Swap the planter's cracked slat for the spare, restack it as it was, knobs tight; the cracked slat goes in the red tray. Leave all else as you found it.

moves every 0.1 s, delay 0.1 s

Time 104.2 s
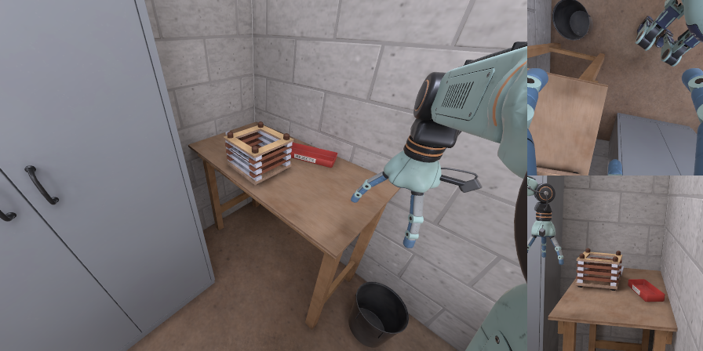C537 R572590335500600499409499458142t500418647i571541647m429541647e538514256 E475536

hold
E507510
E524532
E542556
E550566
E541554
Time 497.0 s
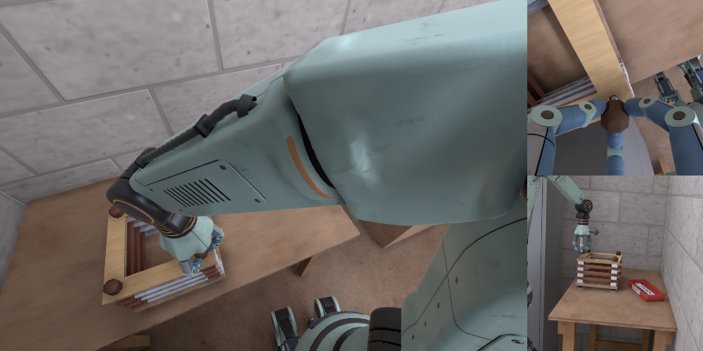C554 R464620286500600500584500446024t500480646i517510646m482510645e533510260 E487553

hold
hold
R500504501
R499508501
R499510501
R500508501
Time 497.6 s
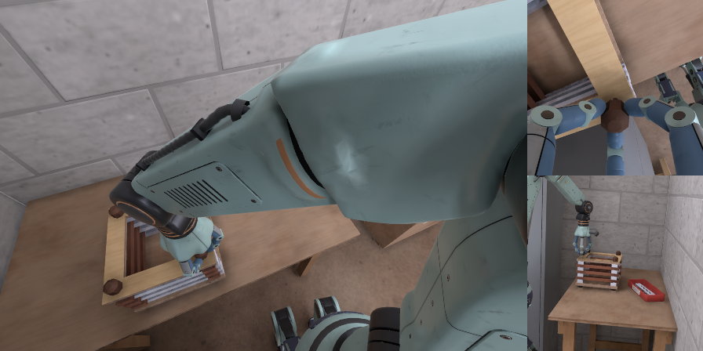C554 R463622286500600500584500446024t500480646i517510646m482510645e532510260 E487553

R500507500
R500506500
R500506500
R500506500500502500500
R500504500500514500500
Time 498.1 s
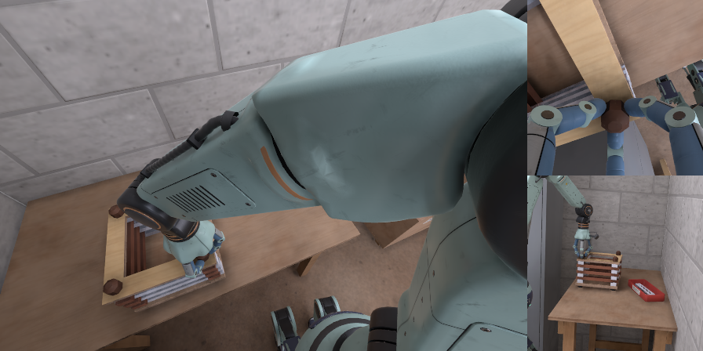C554 R463626286500600500584500445024t500481645i517510645m482510645e530511261 E487553

R500503500500529500500
R499502500499542500500
R499502500499550500500
R499502500499554500500
R499502500500553500500i487495495
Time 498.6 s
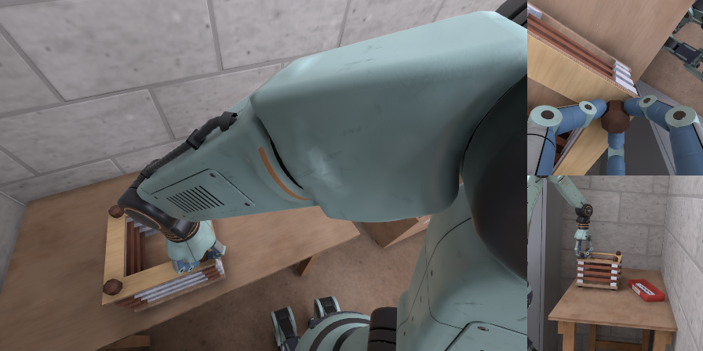C554 R463626286500600500531500405023t500481645i517509645m483511645e530511262 E487553

R499502500500555500500
R499502500499554500500
R499502501499554501500
R499502501500554500500
R499502500500554500500
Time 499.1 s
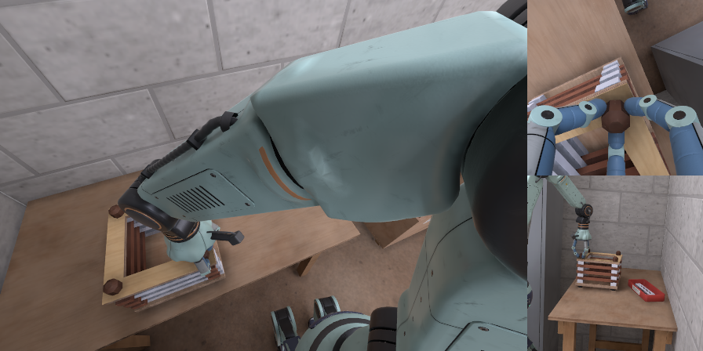C554 R464626286500600500436500424024t500481645i517510646m483511645e530511262 E487553

R499503501500554500500i486496494m511491494
R499502501500554501500
R499502501500554501500
R499502501499554501500
R499502502499555500500
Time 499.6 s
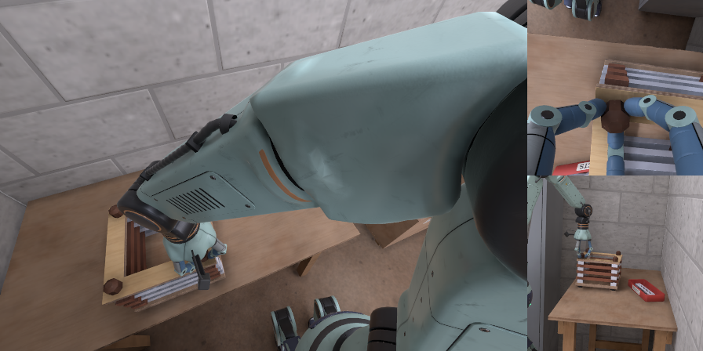C554 R463626286500600500403500524023t500481645i517509645m483510645e530511262 E487553

R499502502500554500500
R499502501500555500500
R500502501500554501500
R500502502500555501500
R500502501499555500500i487497495m511492495
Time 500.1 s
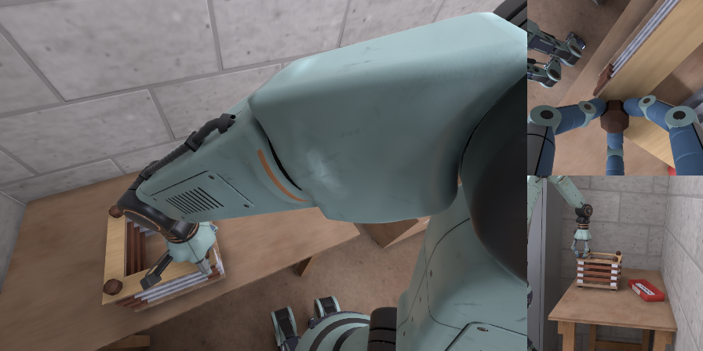C554 R463626286500600500459500591023t500480645i517509645m483510645e530511262 E487553

R500502501499554500500
R500502501500554500500
R500502501500553500500
R501503501500546500500
R501502501500537500500
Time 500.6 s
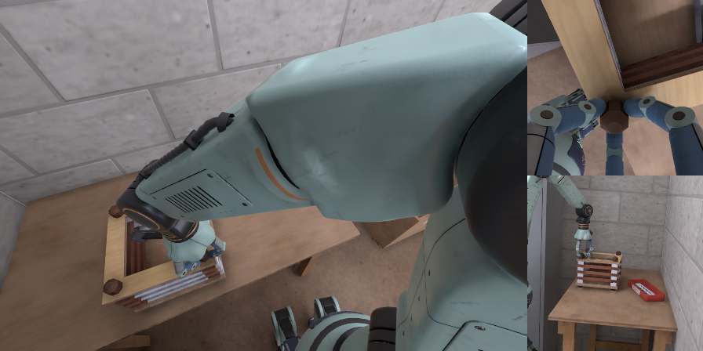C554 R463626286500600500554500584023t500480645i516510645m482509645e529511262 E487553

R500502500500521500500
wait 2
Rm513494494
Rt500507498i491497497m510495496
Rt500502499i497499499m503498499
R501502500500499500500t500499500i501500500m499500500
Rt500497500i503502500m497501500
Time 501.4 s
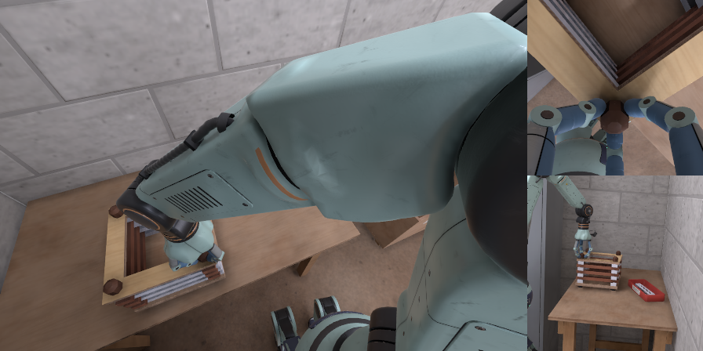C554 R463626286500600500574500568025t500480645i516510646m481510646e529511262 E487553

R500501500500498500500t500495500i504503500m496502500
Rt500493500i507504500m494504500
R500499500500496500500t500494501i506503501
R500499500500485500500m497503501
R500500500500471500500
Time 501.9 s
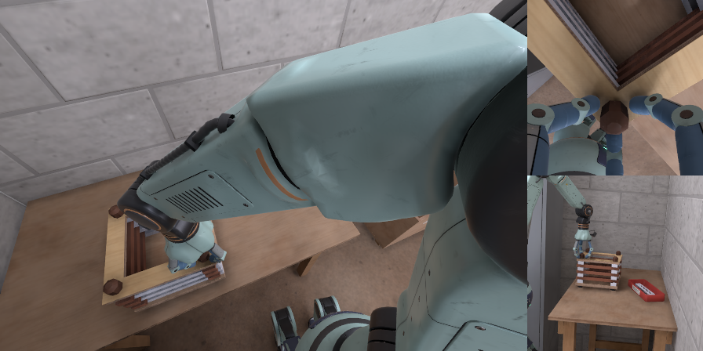C554 R463626286500600500571500571038t500473646i523514646m476513646e529511262 E487553

R500500500500459500500
R500500500501451500500i501500500
R500500500501448500500
R500500500500447499500
R500500500500448499500
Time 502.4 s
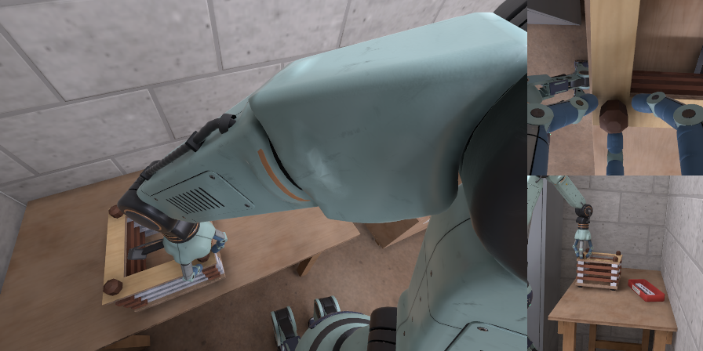C554 R463626286500600500501500600042t500471646i525514646m475515647e530511262 E487553

R500500500500447500500
R500500500500447500500
R500500500501447500500
R500500500501446500500
R500500500500448500500
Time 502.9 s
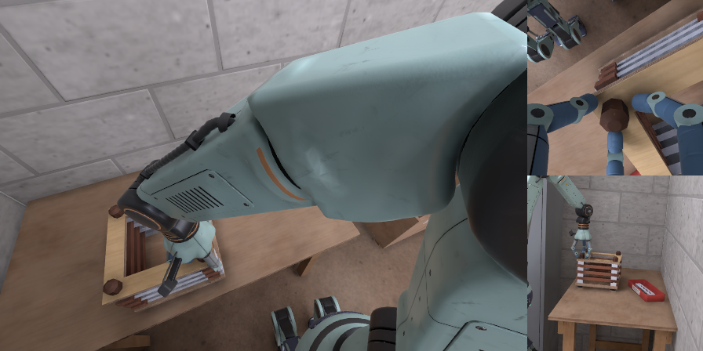C554 R463626286500600500416500555042t500471646i525514646m475515647e530511262 E487553

R500500500500448499500
R500500500501447499500
R500500500501447500500
R500500500500447500500
R500500500500447500500
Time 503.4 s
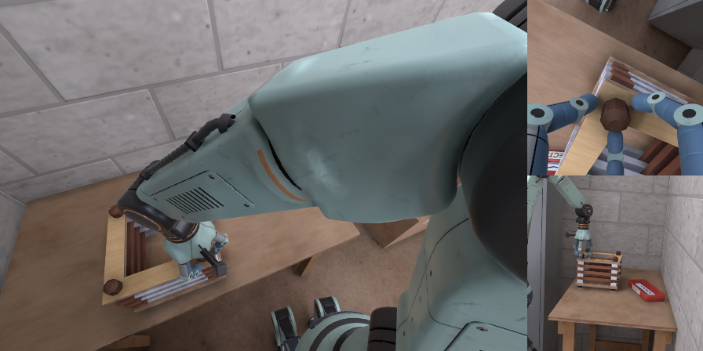C554 R463626286500600500409500459042t500471646i525514646m475515647e530511262 E487553

R500500500501448500500
R500500500501447500500
R500500500500447499500
R500500500500447499500
R500500500501447500500
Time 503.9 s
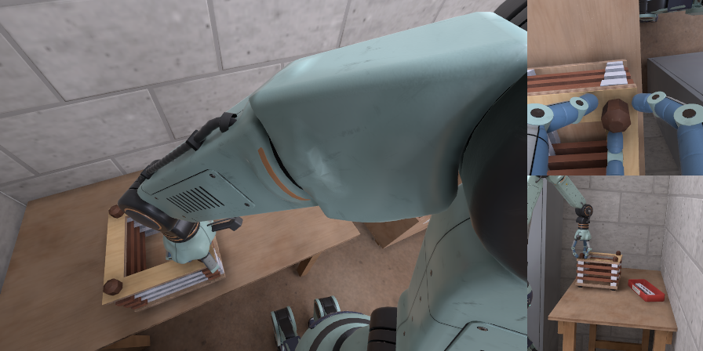C554 R463626286500600500484500401042t500471646i525514646m475515647e529511262 E487553

R500500500501447500500
R500500500500448500500
R500500500500455500500
R500500500501464500500
R500500500500479500500
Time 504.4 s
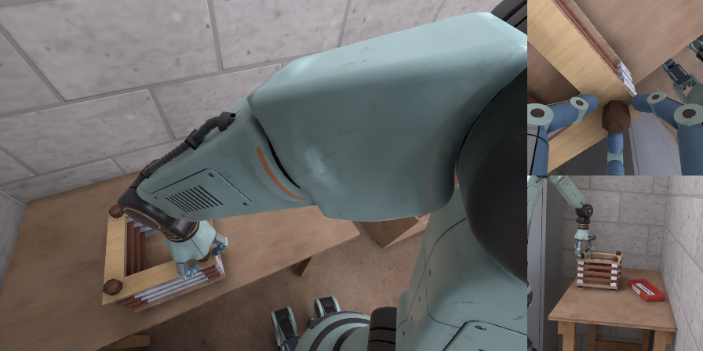C554 R463626286500600500572500430042t500471646i525514646m475515647e530511262 E487553

R500500500500491500500
hold
hold
R501498499t500505500i496498500m505497500
R501497499500501500500
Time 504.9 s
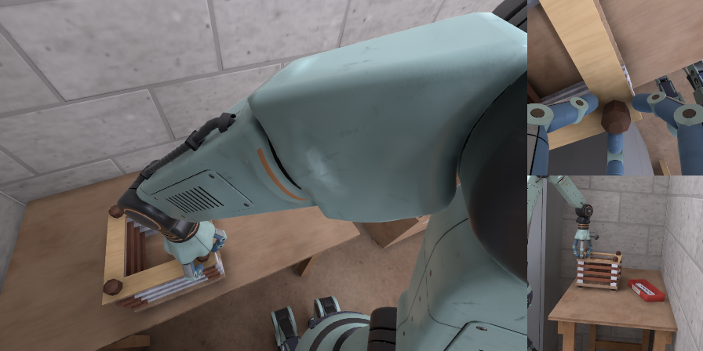C554 R463626286500600500584500446042t500471646i525514646m475515647e530511261 E487553

R500498499500502500500t500505500i496498500
R500500500500502500500t500505500i496498500m505497500
R500501500500502500500t500505500i496498500
R500501500500504500500i496498500
R500500500500515500500t500502499i497498499m504498498
